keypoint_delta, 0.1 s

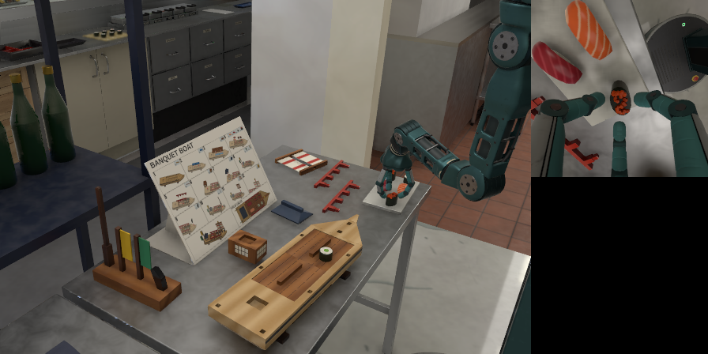R 422 774 1401, 0 100 0, 2 0 -100, 45, tips 0 -31 152, 27 15 152, -27 15 153. Base. Camera 831, 1 46 89, 100 -2 0

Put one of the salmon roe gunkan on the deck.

R501513500500500496500500505t500500500i500500500m500500499 B500500500
